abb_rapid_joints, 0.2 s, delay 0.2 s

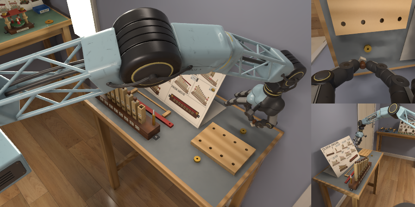R joints 44 68 26 54 -15 58 -105, 858 -445 103, 16 13 -98, 17 97 16, 11, tips 0 -19 176, 30 115 164, 0 15 178, -30 118 163. Torso joints 594. Camera 124 -609 796, 54 49 -68, 67 -74 0
MoveAbsJ [43.6,67.7,26.1,54.1,-15.1,57.8,-105.4], vmax, fine, tool0;
g_MoveTo 11.1;
Set_thumb [0.0,-19.1,175.9];
Set_index [30.3,115.0,164.3];
Set_middle [0.0,15.2,177.8];
Set_ring [-30.3,117.8,162.9];
Set_torso [594.0];

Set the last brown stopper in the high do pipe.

MoveAbsJ [49.6,55.8,25.9,74.7,-13.4,49.6,-101.6], vmax, fine, tool0;
g_MoveTo 0.0;
Set_thumb [0.0,-17.4,175.2];
Set_index [30.3,115.1,164.0];
Set_middle [0.0,12.1,176.8];
Set_ring [-30.3,116.7,163.0];
